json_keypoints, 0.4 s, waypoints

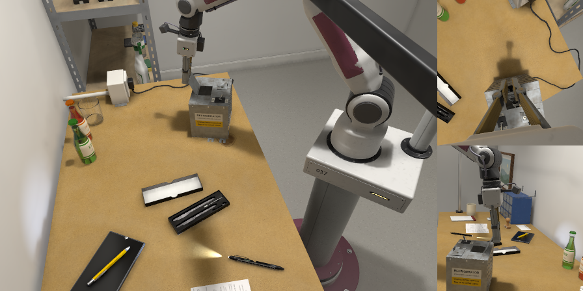R 95 -598 972, 2 -16 -99, -90 -43 5, 13. Camera 871 48 1629, -59 -39 -71, -54 84 -2
{"arm": {"points": [92.3, -578.5, 1090.5, 109.5, -590.4, 971.2, 79.6, -604.7, 972.9]}}

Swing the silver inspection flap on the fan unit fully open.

{"arm": {"points": [92.3, -579.5, 1088.9, 119.2, -586.7, 969.1, 70.3, -609.9, 971.8]}}
